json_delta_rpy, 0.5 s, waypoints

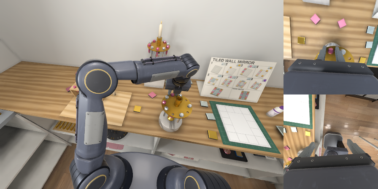R 118 -485 1192, 0 0 -100, -98 -21 0, 110. L 461 -111 1066, 26 0 -97, 0 -100 0, 29. Base. Head 8 49. Camera 48 9 1505, 65 9 -75, 14 -99 0

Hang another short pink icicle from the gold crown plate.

{"right": {"position": {"x": -0.1, "y": -0.1, "z": 0.0}, "rotation": {"roll": -0.1, "pitch": -0.1, "yaw": 0.0}}, "left": {"position": {"x": 2.5, "y": 25.7, "z": 28.7}, "rotation": {"roll": 0.0, "pitch": 0.5, "yaw": 3.8}}, "base": {"forward": 0.1, "left": 0.0, "turn_left": 0.0}}
